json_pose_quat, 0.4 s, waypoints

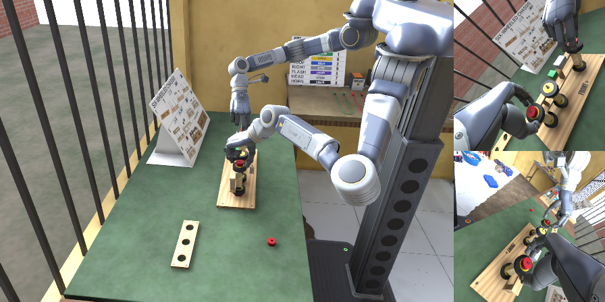R 465 -112 150, -1 3 -100, -18 98 3, 38, tips 15 20 124, 24 73 125, 6 73 126, -10 40 66, -22 39 60. L 463 118 150, 2 -1 -100, -88 47 -2, 39, tips 15 -20 124, 24 -74 126, 6 -74 125, -10 -40 66, -22 -39 59. Base. Camera 423 1048 776, 8 -84 -53, -99 -10 1
{"right": {"position": [0.465, -0.112, 0.150], "rotation": [0.002, 0.088, -0.996, -0.013], "gripper": 0.038, "thumb": [0.015, 0.020, 0.124], "index": [0.024, 0.073, 0.125], "middle": [0.006, 0.073, 0.126], "ring": [-0.010, 0.040, 0.066], "little": [-0.022, 0.039, 0.060]}, "left": {"position": [0.463, 0.118, 0.150], "rotation": [0.004, -0.513, 0.859, -0.009], "gripper": 0.039, "thumb": [0.015, -0.020, 0.124], "index": [0.024, -0.074, 0.126], "middle": [0.006, -0.074, 0.125], "ring": [-0.010, -0.040, 0.066], "little": [-0.022, -0.039, 0.059]}, "base": [0.000, 0.000, 0.000]}

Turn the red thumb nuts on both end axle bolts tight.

{"right": {"position": [0.466, -0.111, 0.150], "rotation": [0.007, 0.489, -0.872, -0.011], "index": [0.024, 0.072, 0.125]}, "left": {"position": [0.464, 0.118, 0.150], "rotation": [0.011, -0.822, 0.570, -0.006], "index": [0.024, -0.073, 0.126], "middle": [0.006, -0.073, 0.125], "little": [-0.021, -0.040, 0.059]}, "base": [0.001, 0.000, 0.000]}
